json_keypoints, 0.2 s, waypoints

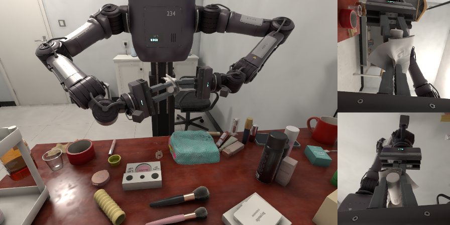R 434 -5 248, -42 89 16, 0 18 -98, 20. L 383 28 250, -1 -100 0, 0 0 100, 3. Base. Camera 960 -52 428, -89 8 -45, 9 100 -1
{"right": {"points": [484.3, -112.3, 228.9, 434.4, -8.4, 267.9, 434.2, -1.4, 229.0]}, "left": {"points": [384.1, 148.2, 250.3, 383.3, 28.2, 261.3, 383.4, 28.3, 238.4]}, "base": [0.0, 0.0, 0.000]}

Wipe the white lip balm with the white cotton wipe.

{"right": {"points": [480.6, -111.7, 231.7, 431.1, -5.5, 259.6, 431.0, -2.3, 239.7]}, "left": {"points": [365.6, 145.7, 250.2, 365.3, 25.7, 263.4, 365.3, 25.6, 237.8]}, "base": [0.2, -0.1, 0.000]}
